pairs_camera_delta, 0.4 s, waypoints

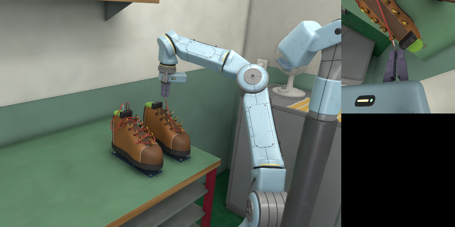R -25 -80 1140, -11 90 42, -98 -4 -19, 5. Base. Camera 563, 5 -93 -36

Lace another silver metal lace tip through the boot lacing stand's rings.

position x=-7 y=-7 z=+27 rotation rx=-12.0 ry=+41.1 rz=+15.6 grip=-5 | base forward=+0 left=+0 turn_left=+0.0
